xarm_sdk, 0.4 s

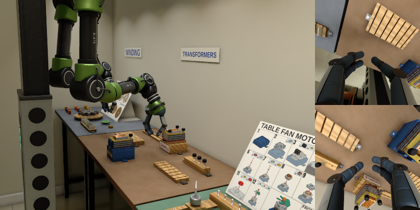R 390 -116 964, -4 4 -100, -63 77 5, 19, tips 0 -18 145, 12 18 146, -12 18 146. L 305 320 1001, -5 -1 -100, 35 -94 -1, 17, tips 0 17 146, 12 -16 147, -12 -16 147. Base. Camera -216 -1375 1340, 44 88 -17, 90 -44 2
right.set_servo_cartesian([390.1, -116.3, 963.9, 177.0, -0.5, -140.6])
right.set_gripper_position(127)
right.move_thumb(0.0, -18.1, 145.1)
right.move_index(11.5, 18.1, 146.3)
right.move_middle(-11.5, 17.8, 146.3)
left.set_servo_cartesian([305.3, 320.3, 1000.8, -179.4, 3.0, 20.7])
left.set_gripper_position(111)
left.move_thumb(0.0, 17.3, 145.6)
left.move_index(11.5, -16.2, 146.5)
left.move_middle(-11.5, -16.4, 146.5)
base.move(0.0, 0.0, 0.0)

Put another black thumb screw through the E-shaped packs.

right.set_servo_cartesian([482.7, -208.2, 941.3, 177.4, -0.2, -155.2])
right.set_gripper_position(131)
right.move_thumb(0.0, -18.3, 145.0)
right.move_index(11.5, 18.3, 146.5)
right.move_middle(-11.5, 17.7, 146.4)
left.set_servo_cartesian([305.3, 320.3, 1000.7, -179.4, 3.0, 20.7])
left.set_gripper_position(115)
left.move_thumb(0.0, 17.6, 145.7)
left.move_index(11.5, -16.6, 146.7)
left.move_middle(-11.5, -16.8, 146.7)
